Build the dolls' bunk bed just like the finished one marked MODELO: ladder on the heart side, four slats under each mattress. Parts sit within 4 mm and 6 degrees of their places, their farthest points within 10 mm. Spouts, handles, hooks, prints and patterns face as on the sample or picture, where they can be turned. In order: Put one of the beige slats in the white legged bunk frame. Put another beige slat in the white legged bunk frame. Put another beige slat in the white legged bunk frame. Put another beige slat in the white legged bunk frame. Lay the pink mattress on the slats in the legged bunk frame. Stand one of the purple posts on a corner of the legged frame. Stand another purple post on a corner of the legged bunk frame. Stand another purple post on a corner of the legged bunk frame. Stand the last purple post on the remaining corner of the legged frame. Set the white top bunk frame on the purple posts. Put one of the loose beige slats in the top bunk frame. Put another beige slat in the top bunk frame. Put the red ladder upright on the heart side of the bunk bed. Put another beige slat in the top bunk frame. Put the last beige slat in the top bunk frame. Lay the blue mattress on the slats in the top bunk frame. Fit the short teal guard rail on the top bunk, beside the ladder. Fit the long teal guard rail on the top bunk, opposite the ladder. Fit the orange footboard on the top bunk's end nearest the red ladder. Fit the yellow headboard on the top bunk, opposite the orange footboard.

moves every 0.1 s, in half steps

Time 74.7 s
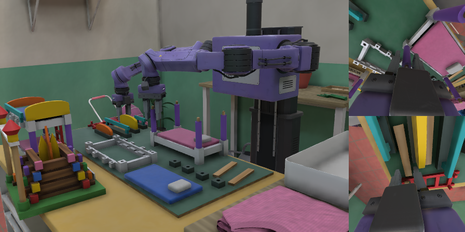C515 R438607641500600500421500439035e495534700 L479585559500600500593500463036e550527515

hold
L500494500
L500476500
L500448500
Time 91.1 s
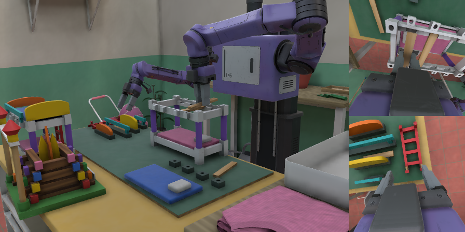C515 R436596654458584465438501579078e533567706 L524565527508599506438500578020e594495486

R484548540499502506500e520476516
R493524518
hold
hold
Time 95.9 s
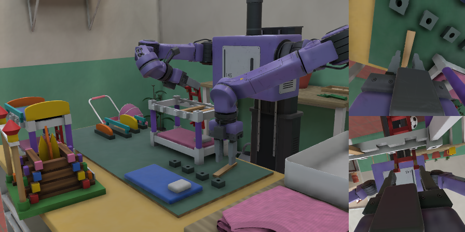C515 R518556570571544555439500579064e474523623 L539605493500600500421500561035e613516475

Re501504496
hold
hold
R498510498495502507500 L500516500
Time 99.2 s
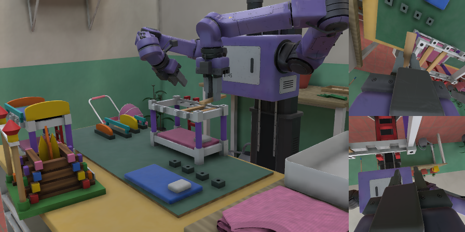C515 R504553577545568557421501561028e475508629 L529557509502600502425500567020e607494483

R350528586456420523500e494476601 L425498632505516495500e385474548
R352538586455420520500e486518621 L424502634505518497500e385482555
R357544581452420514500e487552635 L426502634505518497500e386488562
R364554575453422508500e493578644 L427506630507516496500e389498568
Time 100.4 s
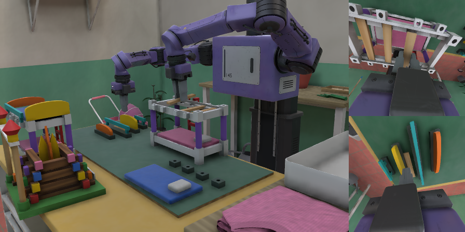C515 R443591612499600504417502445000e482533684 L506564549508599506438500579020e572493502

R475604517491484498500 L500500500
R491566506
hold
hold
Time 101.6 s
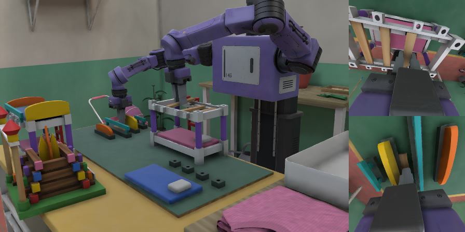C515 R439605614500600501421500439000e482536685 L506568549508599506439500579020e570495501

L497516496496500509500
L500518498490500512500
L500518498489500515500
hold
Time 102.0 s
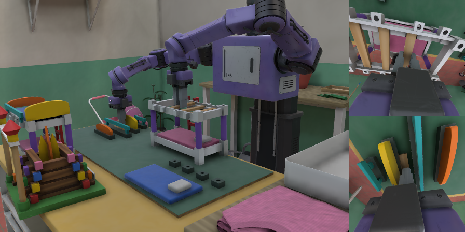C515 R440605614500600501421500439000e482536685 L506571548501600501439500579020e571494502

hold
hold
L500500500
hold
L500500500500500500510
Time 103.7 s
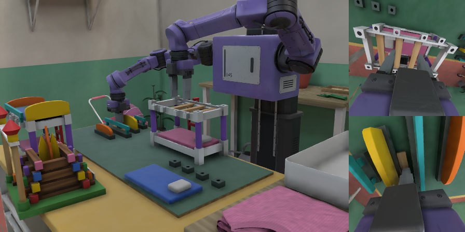C515 R436609618500600499420499440000e483536686 L505560535499600501438499579060e578491498

R482508522 L492500353e541530451
R483508524 L491512349e536534456
R481508526 L491520351e527536462
R483508526 L491526351498498498500e523540465
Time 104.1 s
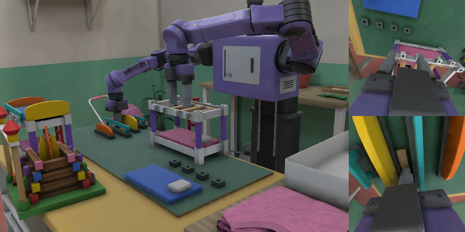C515 R433609622500600499420499440000e484537687 L504562509500600501438499579060e584497489

R483508526 L490534353e516544470
R483508524 L490542355e509546474
R482508522 L491554359498498500500e501552477
R483508524 L492562361
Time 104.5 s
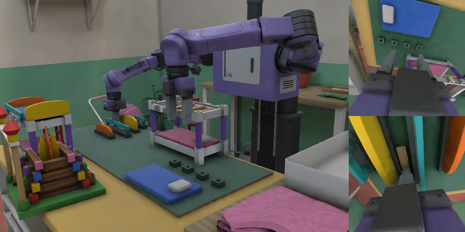C515 R431609625500600499420499440000e484537688 L503570484500600501437500578060e586505485

R483508524 L491574369
R481508524 L491586377
R481508524500498500500 L490602394
R483508524 L490612414
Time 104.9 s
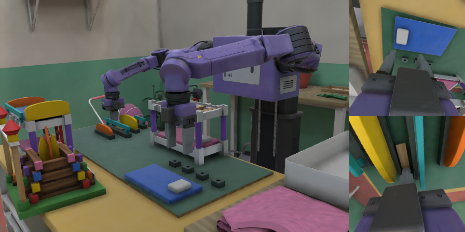C515 R428609629500600500420500439000e485536688 L502585463500600501437500578060e583515483

R483508524 L492608442e470568504
R483508524 L494592469498498500500e480560504
R483508524 L496560489e488536502
R483508524
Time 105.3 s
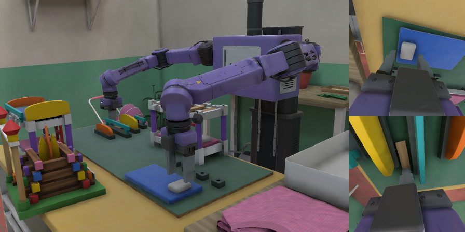C515 R425609632500600500421500439000e485536689 L502600456500600500436500577060e579526484

R483508524
R483508524
R481508524
R481508524
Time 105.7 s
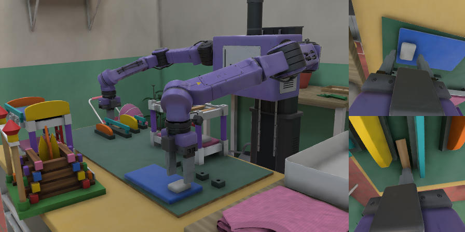C515 R423609636500600500421500439000e485536689 L502600457500600500436500577060e579526484

R482508522
R482508522
R482508522
R482508522
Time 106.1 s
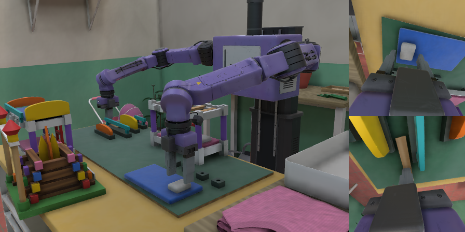C515 R420609639500600500421500439000e485536689 L502600457500600500436500577060e579526484

R487508515
R492506510
R495500505
R496490503
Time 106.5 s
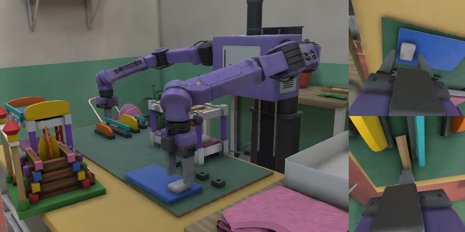C515 R419609641500600500421500439000e485536689 L502600457500600500436500577060e579526484

R502484502
R508480498500500500535
R508484500
hold
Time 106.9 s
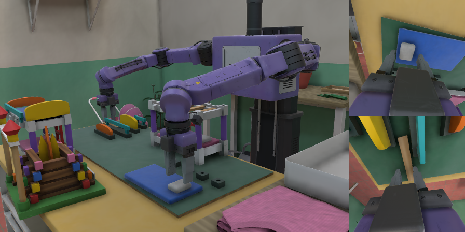C515 R420607641500600500421500439035e486535690 L502600457500600500436500577060e579526484

hold
hold
hold
hold
R495498503500498500500
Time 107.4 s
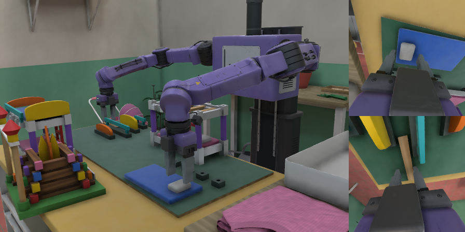C515 R420607641500600500421500439035e486535690 L502600457500600500436500577060e579526484

R487500507
R482500510
R481502508
R487506507
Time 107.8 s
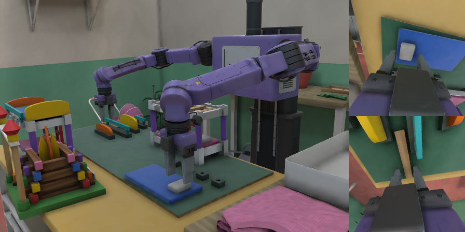C515 R417607643500600500421500438035e485535689 L502600457500600500436500577060e579526484

R495512503
R498522500
R500526500
R500522500
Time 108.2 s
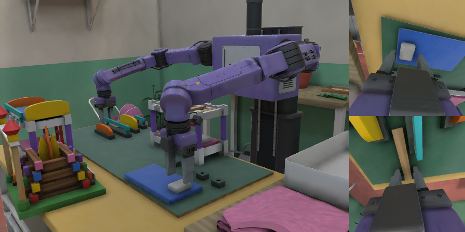C515 R416610643500600500421500438035e484536688 L502600457500600500436500577060e579526484

R500512502500500500465
L500500500
R502500500
hold
R500496500
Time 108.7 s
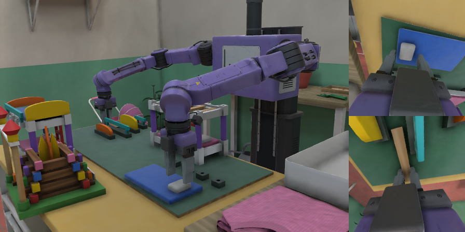C515 R416611643500600500421500438020e484536688 L502600457500600500436500577060e579526484

R500476500
R504450497
R512418489500506500500
R526394476500512500500
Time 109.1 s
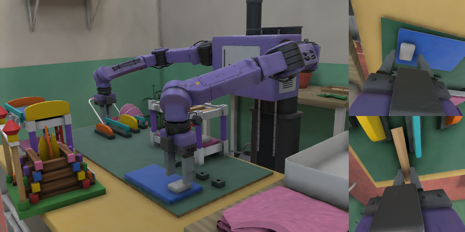C515 R417604642500600500421500439020e485534689 L501600457500600500436500577060e578526484

R545380460498522498500
R562380446497530496500
R578390433497540496500
R588400423497546496500e502490502
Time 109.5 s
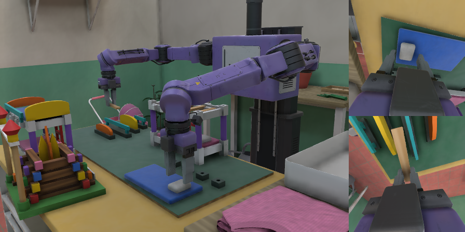C515 R426584634500600498412499453020e488530692 L501600457500600500436500577060e578526484

R595412415497550496500e495494495
R602422409497552496500e487494488
R605434405497552496500e484492483
R608442402497554496500e478492474
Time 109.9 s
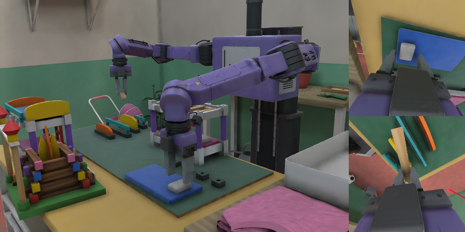C515 R443570619500600497402499482020e487529691 L501600457500600500436500577060e579526484

R612450401495556497500
R612456399496558499500
R614464399496558499500
R615470396496558499500
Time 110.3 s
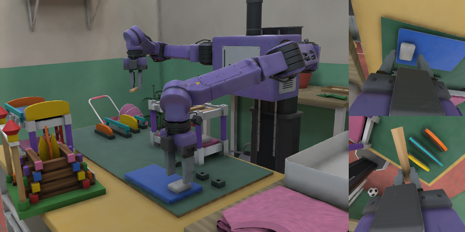C515 R462562602498600495401499516020e481527684 L501600457500600500436500577060e579526484

R615474396496560499500e459474419
R615480396496560499500e458474407
R615486396496560501500e462464396
R615492396496560501500e468460384
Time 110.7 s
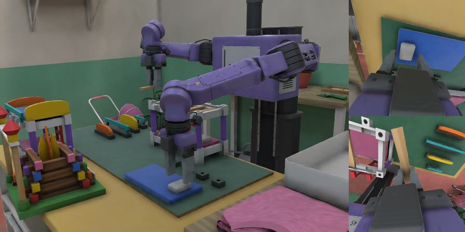C515 R482558584496600494413500549020e474522669 L501600457500600500436500577060e579526484

R616504398496558501500
R611516404496556501500
R585536425496542501500e495478397
R555550452496528501500e496504431
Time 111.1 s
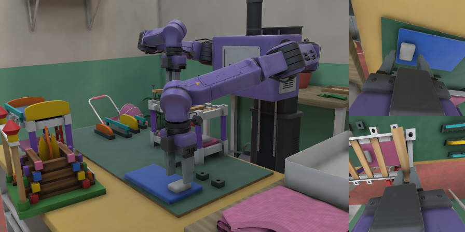C515 R500560568492600494433499575020e472514648 L502600457500600500436500577060e579526484

R528542476
R512524491498506498500
hold
R502502500
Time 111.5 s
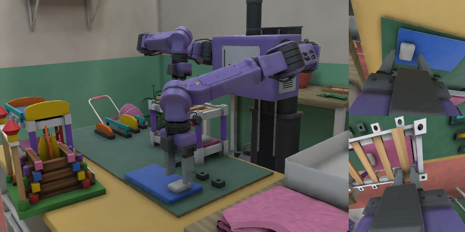C515 R504565565492599493438500579020e471516644 L501600457500600500436500577060e579526484

hold
R500502500
R498512500
R500522502
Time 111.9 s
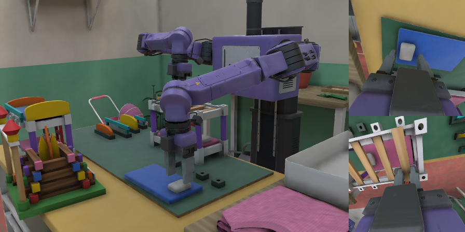C515 R504566565492599493438500579020e471516644 L501600457500600500436500577060e579526484

R503524504
R505518505
R505514505502500498500
R505514503507500493500
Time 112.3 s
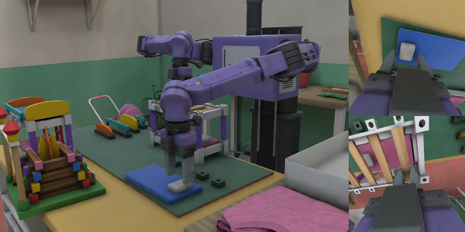C515 R504569565492600494438500579020e471518644 L501600457500600500436500577060e579526484

R502514502510500488500
R502512500511500485500
hold
R500502500
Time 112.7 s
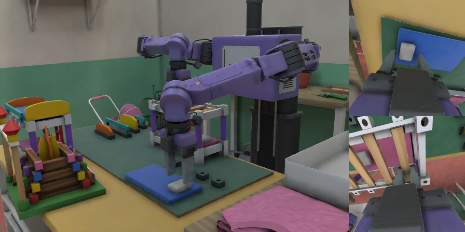C515 R504572565500600499438500579020e471519643 L501600457500600500436500577060e579526484

hold
hold
R500500500500500500510 L500516500500502500500
L500532500
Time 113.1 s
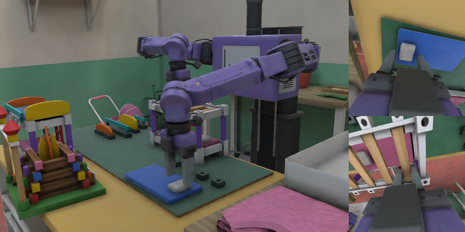C515 R504572565500600500438500579030e471519643 L502601457500600500437500577060e578526484

L500542500
L500536500
L500524500
R500496500 L500512500500500500468
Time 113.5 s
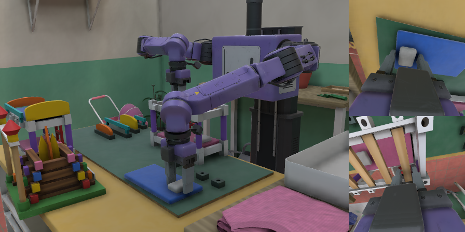C515 R504572565500600500438500579030e471519643 L501607457500600500437500578060e577529485

R500478500e500494502
R495456503500498500500e503486504
R472440514500484500500
R443438528502466500497
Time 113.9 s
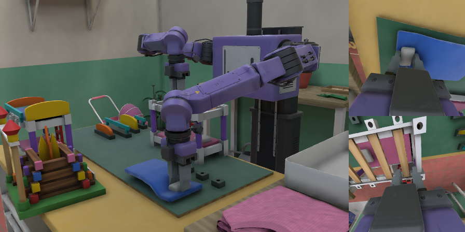C515 R502564567500600499434500575030e471517644 L502606457500600500437500578035e577529485

R411456551500444500500
R392482569500430500500e504536589 L500508500
R387510585500420500500e509556602
R388528593502418502500e517556601
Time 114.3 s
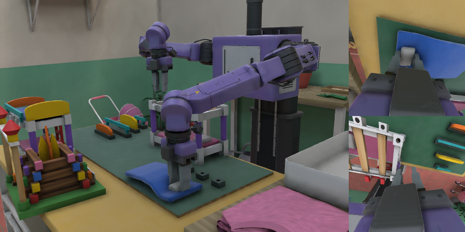C515 R484561579501600499409501542027e472521659 L502606457500600500437500578035e577529485

R398540601502416502500e526556607
R410550607502418502500
R421558612502418502500
R432566616500420502500
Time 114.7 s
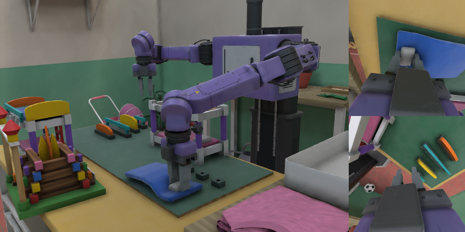C515 R469570598500600499400500494027e477530677 L502606457500600500437500578035e577529485

R443572618500424502500
R453578616500428502500
R464586610502434502500
R472590600502440502500
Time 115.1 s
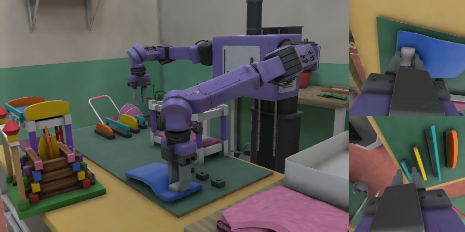C515 R461584618500600500411500454027e489530694 L502606457500600500437500578035e577529485

R481588575502454502500
R490578549500470500500
R495550524
R498524509500494500500
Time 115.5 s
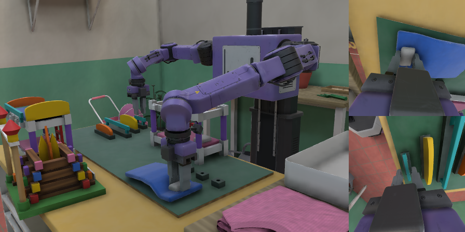C515 R459596626500600500421500439027e496529701 L502606457500600500437500578035e577529485

hold
hold
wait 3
R499500496
hold
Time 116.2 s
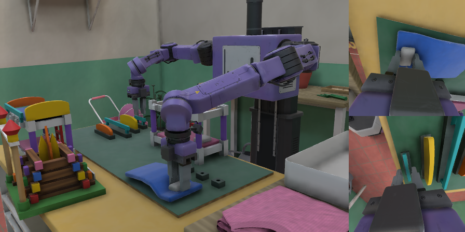C515 R459596626500600500421500439027e496529701 L502606457500600500437500578035e577529485

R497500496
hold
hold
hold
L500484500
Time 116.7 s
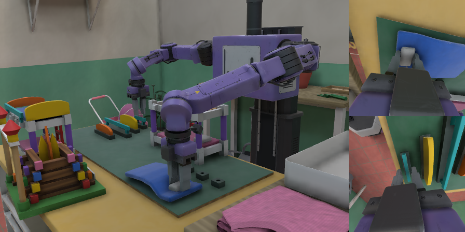C515 R459596626500600500421500439027e496529700 L502606457500600500437500578035e577529485

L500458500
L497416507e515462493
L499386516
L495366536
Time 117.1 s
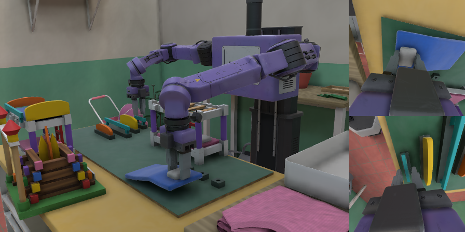C515 R459596626500600500421500439027e496530700 L501595458500600500437500578042e579523484

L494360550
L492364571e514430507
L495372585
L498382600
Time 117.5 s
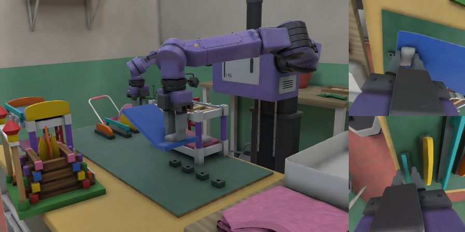C515 R459596626500600500421500439027e496530700 L500572468500600500437500578035e582511485

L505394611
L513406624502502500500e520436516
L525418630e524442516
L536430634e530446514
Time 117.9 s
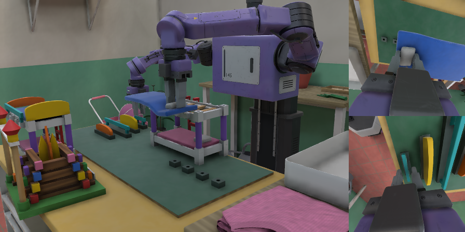C515 R459596626500600500421500439027e496529700 L502555489500600500438500578035e586499487

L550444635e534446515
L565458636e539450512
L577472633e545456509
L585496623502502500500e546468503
